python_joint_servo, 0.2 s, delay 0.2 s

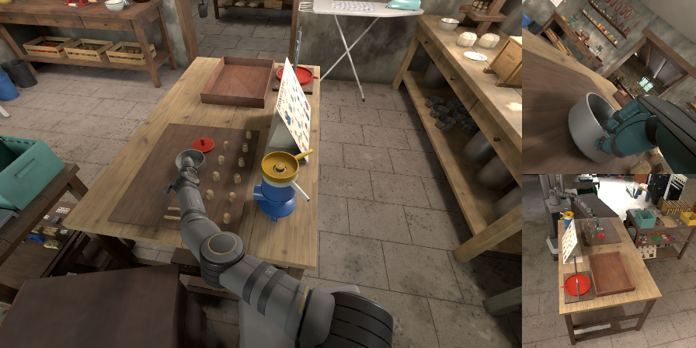R joints -60 95 -70 44 38 15 46, 664 363 51, 42 5 -90, 90 10 43, 1, tips 13 32 105, 18 46 106, 3 45 106. Torso joints 572. Base. Head -6 49. Camera 18 152 741, 66 -7 -75, -10 -99 0
arm.servo_j([-1.055, 1.654, -1.229, 0.767, 0.656, 0.260, 0.800])
arm.gripper.move(0.001)
arm.move_thumb(0.013, 0.032, 0.105)
arm.move_index(0.018, 0.046, 0.106)
arm.move_middle(0.003, 0.045, 0.106)
torso.move(0.572)
base.move(0.000, 0.000, 0.000)
head.move(-0.101, 0.852)

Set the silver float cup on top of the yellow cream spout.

arm.servo_j([-1.060, 1.641, -1.219, 0.781, 0.655, 0.257, 0.787])
arm.gripper.move(0.000)
arm.move_thumb(0.014, 0.043, 0.101)
arm.move_index(0.017, 0.038, 0.102)
arm.move_middle(0.004, 0.043, 0.104)
